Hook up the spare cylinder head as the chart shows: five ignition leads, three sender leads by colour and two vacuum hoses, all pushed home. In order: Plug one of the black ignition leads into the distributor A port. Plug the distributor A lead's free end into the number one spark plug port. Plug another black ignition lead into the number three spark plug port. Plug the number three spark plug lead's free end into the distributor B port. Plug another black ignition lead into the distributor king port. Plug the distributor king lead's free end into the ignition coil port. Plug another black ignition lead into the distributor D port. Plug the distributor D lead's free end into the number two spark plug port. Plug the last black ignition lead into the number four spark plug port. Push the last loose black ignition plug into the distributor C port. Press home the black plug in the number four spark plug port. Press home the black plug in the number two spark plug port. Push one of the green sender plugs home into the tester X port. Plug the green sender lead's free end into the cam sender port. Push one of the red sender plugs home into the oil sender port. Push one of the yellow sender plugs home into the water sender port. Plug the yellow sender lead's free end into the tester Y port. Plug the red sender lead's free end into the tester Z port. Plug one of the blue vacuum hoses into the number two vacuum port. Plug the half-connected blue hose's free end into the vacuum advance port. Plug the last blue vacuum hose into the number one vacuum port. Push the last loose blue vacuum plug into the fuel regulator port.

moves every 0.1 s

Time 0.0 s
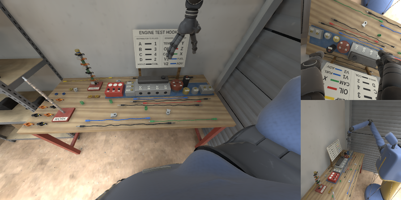C549 R555573411500600499405500467152t500408677i515590678m485590678e630463332

R499498498
hold
hold
R500499499
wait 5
R501499498500501500500t500501500i500499500m500499500
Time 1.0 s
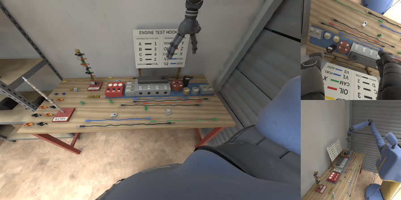C549 R555573411500600499405500467152t500408677i515590678m485590678e630464332

R510502497500506500500t500509500i500491500m500491500
R521506495500511500500t500512500i500488500m500488500
R533511493501517500500t500511500i500489500m500489500e523510488
R540513493501521500500t500509499i500490499m500490499e523507483
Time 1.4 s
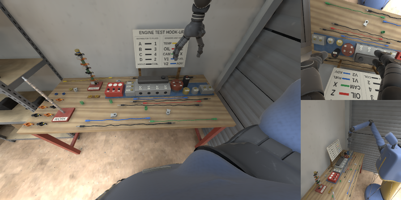C549 R563576409500600499402500482136t500420677i515579679m485579679e636466329

R543513492500523500500t500507500i500489500m500489500e525510483
R543514492500523500500t500506500i500489500m500489500e522506482
R543515492500522499500t500506500i500489500m500489500e522508483
R542514492500522499500t500507500i500489500m500489500e524513484
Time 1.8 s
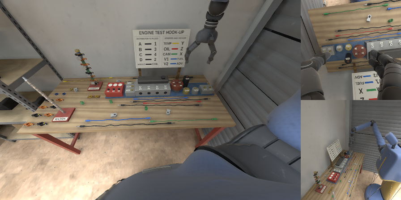C549 R581583407499600500401499515116t500428677i515566678m485566678e646469321

R543514492500523499500t500507500i500489500m500489500e520509482
R544514493500523499500t500508500i500489500m500489500e519508482
R543513492500523499500t500508500i500488500m500488500e524516484
R541513492500522499500t500509500i500488497m500488497e521514485
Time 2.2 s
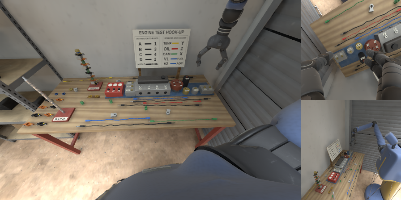C549 R602590404499600500414499551090t500438677i515551678m485551678e656474313

R532510494501517499500t500509500i500488492m500488492e508501487
R519505496501510499500t500509500i500488486m500488486e502496492
R507501497500505499500t500509500i500488485m500488485
Rt500510495i500490489m500490489
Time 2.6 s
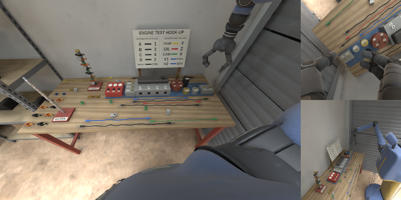C549 R610593403500600500422500562063t500449677i515534663m485534663e658475308

R500499499t500512490i500490495m500490495
Rt500512485i500491498m500491498
Rt500512486i500494500m500494500
R499498498t500510491i500495500m500495500
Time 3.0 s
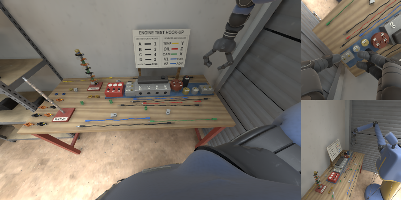C549 R610593403500600500422500562038t500465661i515525660m485525660e658474308

Rt500508496i500496500m500496500
R498497497t500506499
Rt500505500
R499497498t500507500
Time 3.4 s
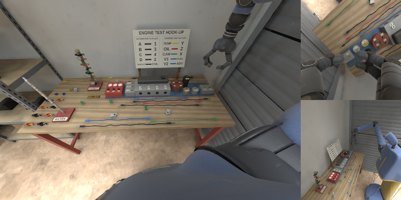C549 R609593402500600500422500562027t500472659i515522660m485522660e658474308

Rt500504499i500499499m500499499
Rt500503500i500499500m500499500
Rt500501499i500498499m500498499
R499496498t500501500i500500501m500500501
R499492498t500501500e501497501
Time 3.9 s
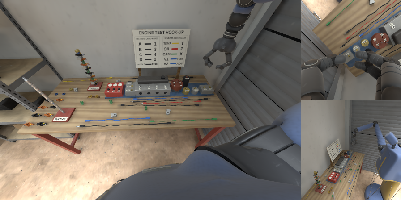C549 R610592402500600500422500562022t500476658i515521660m485521660e658474308

R499488499e501492502
R499484499e501488502
R499481498e501485502
R499477498e501482501
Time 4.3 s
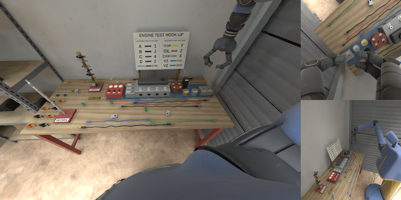C549 R609592402500600500422500562022t500477658i515521660m485521660e658474307

R499474499e500480501
R499473499e500480501
R499474499e500480501
R499477499e501481502
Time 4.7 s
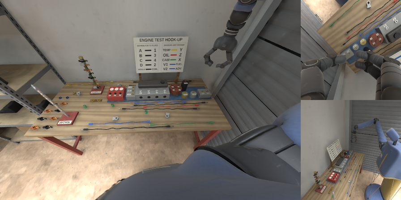C549 R609590402500600500422500562022t500477658i515521661m485521660e658473307

R500478499e501482502
R500479498e502483502
R499479498e502482502
R499477498e501481502
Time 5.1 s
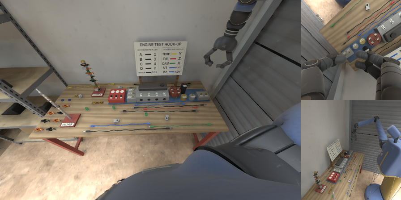C549 R609591402500600500422500562022t500477658i515521661m485521660e658473307

R499475499e500480502
R499477499e501482502
R499478499e501482502
R499479498e501483502
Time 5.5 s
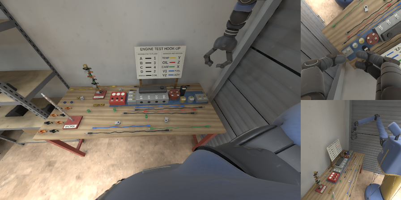C549 R609590402500600500422500562022t500477658i515521661m485521660e658473307

R499479498e501483502
R499479498e501483502
R499478499e501483502
R499478499e501483502
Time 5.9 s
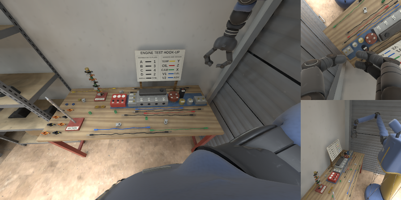C549 R609590402500600500422500562022t500477658i515521661m485521660e658473307

R499479498e501483502
R499479498e501483502
R499479498e501483502
R499480499e501483502
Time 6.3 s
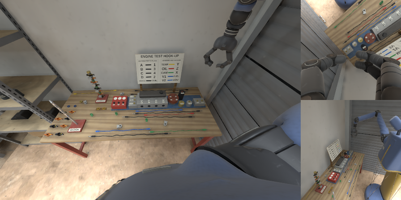C549 R609590402500600500422500562022t500477658i515521661m485521660e658473307

R499479499e501483502
R499479498e502483502
R499477498e502481502
R499476498e501480502
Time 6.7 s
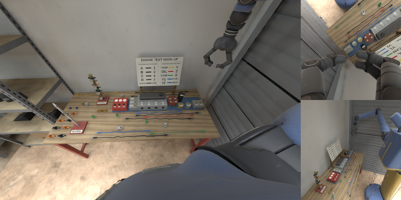C549 R609591402500600500422500562022t500477658i515521661m485521660e658473307

R499475499e501480502
R499476498e501481502
R499477498e501481502
R499477498e501481502
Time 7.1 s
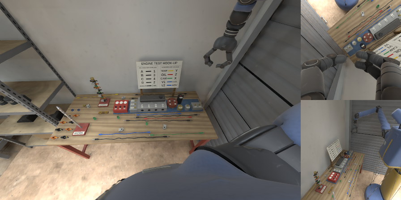C549 R609591402500600500422500562022t500477658i515521661m485521660e658473307

R499478499e501482502
R499480499e502483503
R499485498e502486504
R499489498e502490503
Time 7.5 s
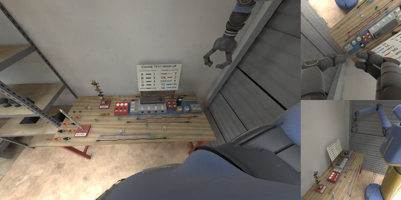C549 R609591402500600500422500562022t500477658i515521661m485521660e658473307

R499494498
hold
hold
hold
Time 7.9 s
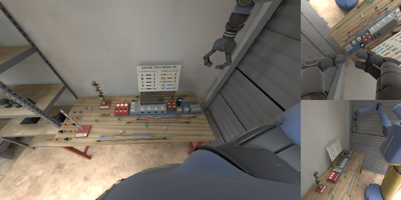C549 R609592402500600500422500562022t500477658i515521661m485521660e658474307

hold
B506502500
B517506500
B529510499
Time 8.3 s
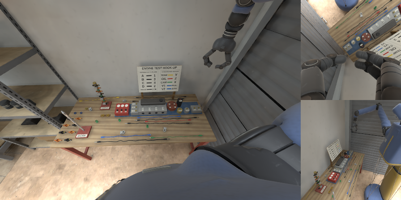C549 R608592403500600500422500562022t500477658i515521661m485521660e657474309

B538512500
B544514500
B546516500
B544515500
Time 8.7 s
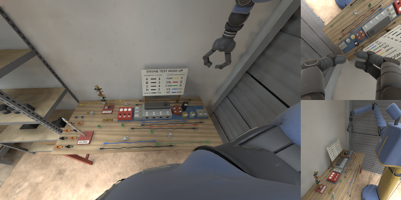C549 R609592402500600500422500562022t500477658i515521661m485521660e657474308

B539513500
B531510500
R502497495 B520507500
hold
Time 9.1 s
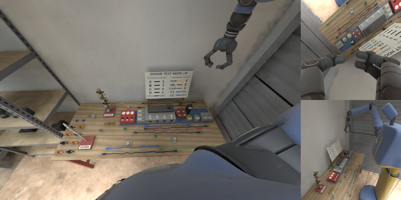C549 R610592401500600500422500562022t500477658i515521661m485521661e660474305

hold
hold
hold
hold
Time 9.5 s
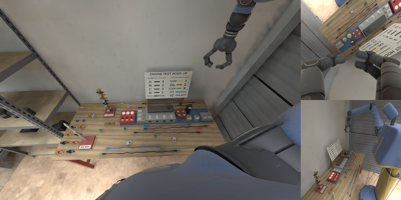C549 R609592402500600500422500562022t500477658i515521661m485521661e657474308

hold
hold
hold
hold
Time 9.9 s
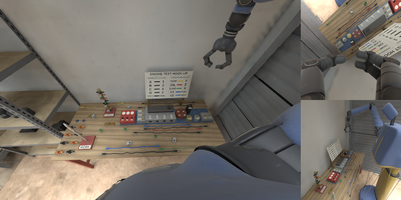C549 R609592402500600500422500562022t500477658i515521661m485521661e658474307

hold
R500499499
R502500501500501500500
R504500502501502500500
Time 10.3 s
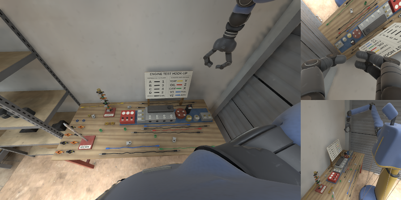C549 R610593403500600500422500563022t500477658i515521661m485521661e658474308

R508500502501503501500
R511501503502503501500
R515503504502504502500
R517504506502505502500
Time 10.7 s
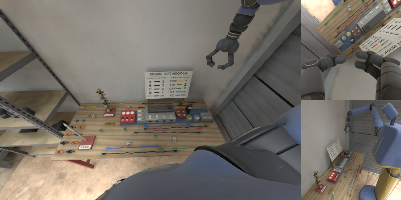C549 R616594405497600502426497567022t500477658i515521661m485521661e661478306

R519505507503505502500
R521507507503506501500
R524509507503507502500
R527511508503508502500e518527496
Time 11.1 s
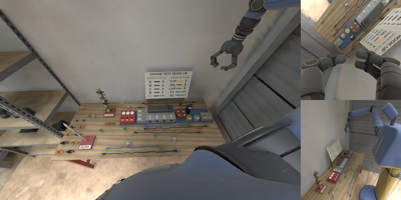C549 R625598409494600506432492573022t500477658i515521661m485521661e667484303

R528513508503508502500e518530497
R530516509503508502500e517530497
R531519509503509502500e517531497
R531522508502510503500e517534497
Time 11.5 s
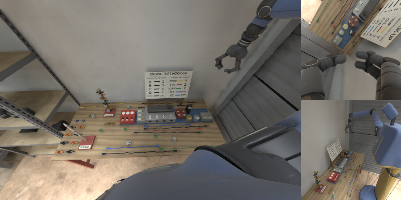C549 R638606413492599510443487581022t500477658i515521661m485521661e674496301

R531525507502510502500e517536497
R530529507502509502500e516539499
R530532507502510502500e515540499
R529535506501510502500e513542501
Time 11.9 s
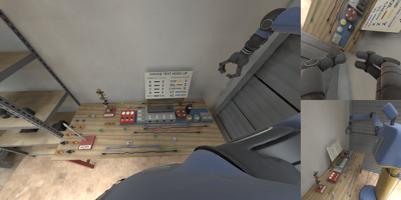C549 R651619417489598514456483588022t500477658i515521661m485521661e681511299

R528538506501510502500e511543503
R525541506501509502500e510546504
R522545506500509501500e508548506
R518547505500509501500e505548509
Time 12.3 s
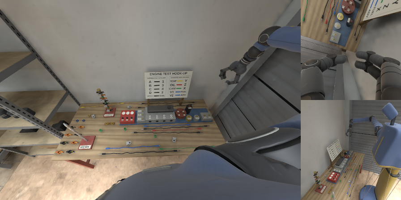C549 R661638420487598515468482593022t500477658i515521661m485521661e685529300

R515549505499509501500e503549510
R511550505499508501500e501548511
R507551504499507500500e498549514
R503551505498507500500
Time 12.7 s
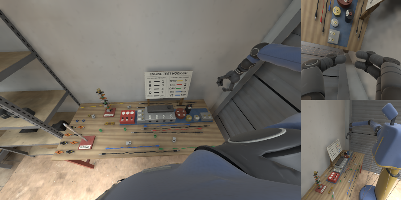C549 R666657422486598514478483596022t500477658i515521661m485521661e685547304

R500551506498507500500
R497552505498506500500e491546518
R493550506498505499500e488544520
R489547507498504499500e486542521
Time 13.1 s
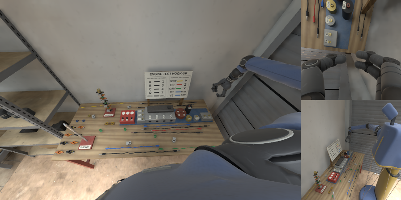C549 R664682426487599511487487598022t500477658i515521661m485521661e682565310

R486545507498504498500e484541523
R484543508498503498500e482539524
R483540508498503498500e481535523
R481538508498502498500e479534525
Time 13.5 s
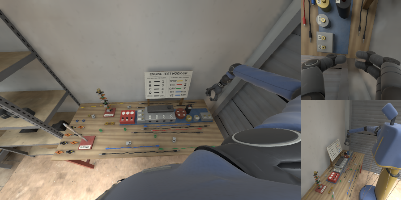C549 R658701430489599507491492599022t500477658i515521661m485521661e676579319

R480535508498502498500e478531525
R480531508498501497500e478527523
R480528508498501497500e477525524
R480524509498501497500e476523524
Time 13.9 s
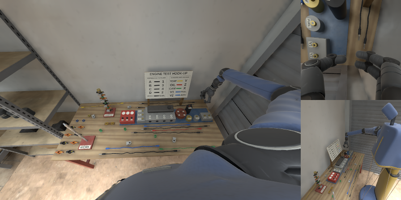C549 R650715434492600503493496600022t500477658i515521661m485521661e668589327

R480522509499501497500e477521523
R481519508499500497500e478518520
R481516508499499497500e478516520
R483514507499500497500e479514519
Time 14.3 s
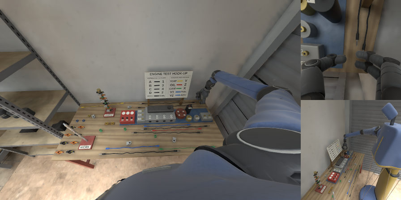C549 R643723438496600501492499600022t500477658i515521661m485521661e660596335

R485511507500500497500e481513517
R487509506500500498500e483511514
R488507505500499498500e483511515
R489505504e485509514
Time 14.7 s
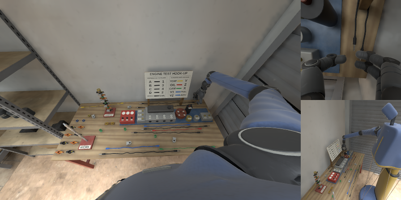C549 R637728441498600500492500600022t500477658i515521661m485521661e654599340

R491503504500500498500
R494502502
R495501501
hold
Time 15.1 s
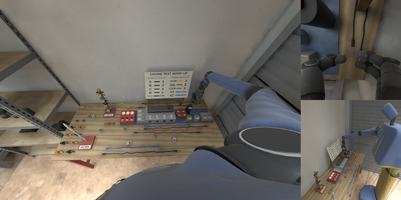C549 R636729442500600500492500600022t500477658i515521661m485521661e652600342

R498498499
hold
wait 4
R500498499
hold
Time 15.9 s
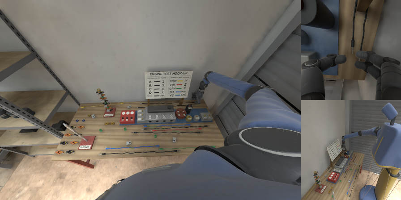C549 R635729442500600500492500600022t500477658i515521661m485521661e652601342

hold
R494506499
R489515499500499500500
R484525499
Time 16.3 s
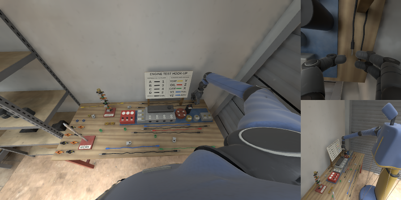C549 R633733442500600500492500600022t500477658i515521661m485521661e649603343

R483528500500499499500
R484528500
R488525499
R494520498
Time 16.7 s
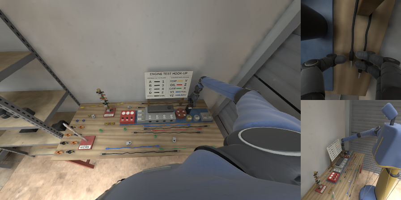C549 R628744443500600499491501600022t500477658i515521661m485521661e643610346

R496515498500499500500
R500509499
R499505499
Rm500501500
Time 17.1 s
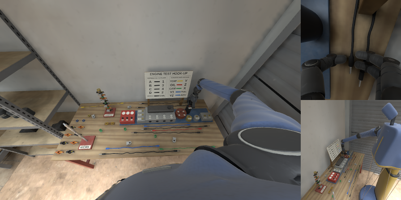C549 R627750443500600499490501599021t500477658i515521660m485521660e640613347

Ri500501500
hold
hold
R499500498t500503501i500498501m500498501
